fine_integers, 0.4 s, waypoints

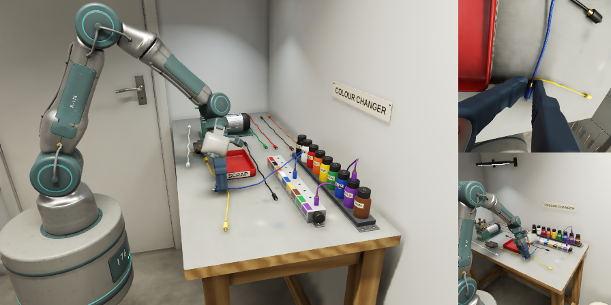R 482 81 17, 8 -37 -93, 19 -91 38, 15. Base. Camera 577 -801 506, -7 92 -39, 100 6 -4
48249,8075,1660,27425,2871,591,1497,0,0,0

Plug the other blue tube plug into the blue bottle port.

48226,8080,495,27477,2897,584,1069,-8,-50,-1
